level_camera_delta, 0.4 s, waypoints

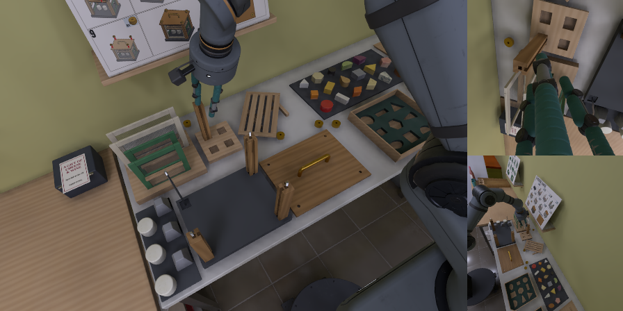R -106 462 485, -24 95 21, 95 28 -16, 42. Base. Camera 670, -7 82 56, 100 9 0

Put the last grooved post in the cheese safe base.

R476511529508545506500 B500500500
